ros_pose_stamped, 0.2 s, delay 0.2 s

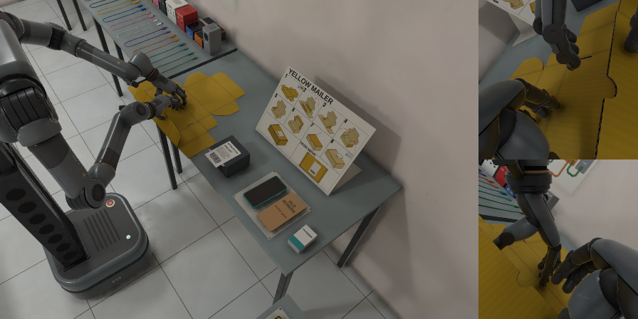R 502 -38 69, 33 16 -93, 85 37 36, 43, tips 17 18 123, 26 78 125, 6 78 124, -15 78 121. L 559 53 17, 2 -1 -100, -70 71 -2, 96, tips 18 9 122, 29 -104 124, 6 -106 124, -18 -103 121. Base. Camera 138 -1083 1125, 35 50 -79, 83 -56 1
right_pose: {position: {x: 0.5022, y: -0.0377, z: 0.0687}, orientation: {x: 0.538, y: 0.822, z: 0.159, w: 0.096}}
right_gripper: {position: 0.0432}
right_thumb: {thumb_x: 0.0169, thumb_y: 0.0180, thumb_z: 0.1234}
right_index: {index_x: 0.0264, index_y: 0.0777, index_z: 0.1246}
right_middle: {middle_x: 0.0056, middle_y: 0.0776, middle_z: 0.1245}
right_ring: {ring_x: -0.0153, ring_y: 0.0778, ring_z: 0.1210}
left_pose: {position: {x: 0.5591, y: 0.0528, z: 0.0166}, orientation: {x: -0.380, y: 0.925, z: -0.007, w: 0.009}}
left_gripper: {position: 0.0960}
left_thumb: {thumb_x: 0.0178, thumb_y: 0.0092, thumb_z: 0.1224}
left_index: {index_x: 0.0289, index_y: -0.1041, index_z: 0.1241}
left_middle: {middle_x: 0.0056, middle_y: -0.1060, middle_z: 0.1239}
left_ring: {ring_x: -0.0177, ring_y: -0.1034, ring_z: 0.1206}
base: {forward: 0.0000, left: 0.0000, turn_left: 0.000}

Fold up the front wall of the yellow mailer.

right_pose: {position: {x: 0.4703, y: -0.0601, z: 0.0948}, orientation: {x: 0.539, y: 0.823, z: 0.181, w: -0.023}}
right_gripper: {position: 0.0396}
right_thumb: {thumb_x: 0.0159, thumb_y: 0.0215, thumb_z: 0.1235}
right_index: {index_x: 0.0268, index_y: 0.0777, index_z: 0.1246}
right_middle: {middle_x: 0.0056, middle_y: 0.0780, middle_z: 0.1244}
right_ring: {ring_x: -0.0158, ring_y: 0.0782, ring_z: 0.1210}
left_pose: {position: {x: 0.5565, y: 0.0533, z: 0.0058}, orientation: {x: -0.378, y: 0.926, z: 0.007, w: -0.002}}
left_gripper: {position: 0.0923}
left_thumb: {thumb_x: 0.0170, thumb_y: 0.0051, thumb_z: 0.1233}
left_index: {index_x: 0.0285, index_y: -0.1038, index_z: 0.1248}
left_middle: {middle_x: 0.0056, middle_y: -0.1030, middle_z: 0.1260}
left_ring: {ring_x: -0.0179, ring_y: -0.1035, ring_z: 0.1205}
base: {forward: 0.0001, left: 0.0000, turn_left: 0.000}
